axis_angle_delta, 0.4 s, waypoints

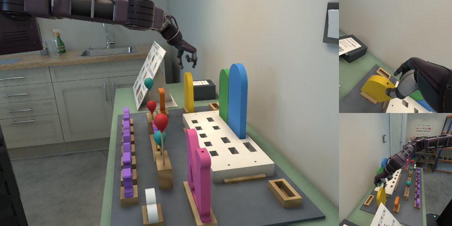R 641 -126 220, 4 8 -100, 90 -44 0, 22, tips 13 15 104, 13 63 106, 5 36 62, -9 34 55, -18 32 50. Base. Camera -62 -1059 463, 51 79 -36, 83 -56 -6

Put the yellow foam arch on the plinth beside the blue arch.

position: 0.1 0.1 -0.9; rotation: 0.51 -0.86 0.07 0.2; gripper: 2.2; thumb: 0.0 0.0 0.0; index: 0.0 -0.1 0.0; middle: 0.0 0.0 0.0; ring: 0.0 0.0 0.0; little: 0.0 0.0 0.0
base: 0.0 0.0 0.0
